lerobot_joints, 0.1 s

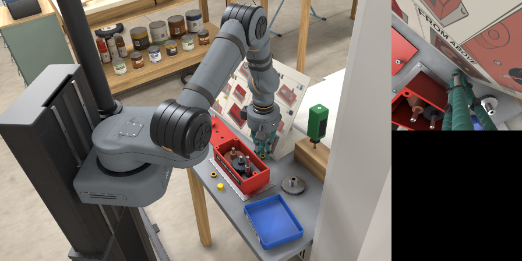R joints 9 -73 59 104 -6 20 -68, 376 303 875, 0 0 -100, 79 62 0, 18. Torso joints 889. Base. Camera 392 -555 1722, -21 74 -64, 98 17 -11
{"j1.pos": 8.9, "j2.pos": -72.9, "j3.pos": 59.2, "j4.pos": 103.8, "j5.pos": -5.7, "j6.pos": 19.9, "j7.pos": -68.4, "grip.pos": 14, "t1.pos": 888.6, "forward.pos": 0.0, "left.pos": 0.0, "turn_left.pos": 0.0}

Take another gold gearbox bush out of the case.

{"j1.pos": 9.0, "j2.pos": -73.0, "j3.pos": 59.2, "j4.pos": 103.8, "j5.pos": -5.6, "j6.pos": 19.7, "j7.pos": -68.3, "grip.pos": 23, "t1.pos": 888.4, "forward.pos": -0.1, "left.pos": 0.1, "turn_left.pos": 0.0}
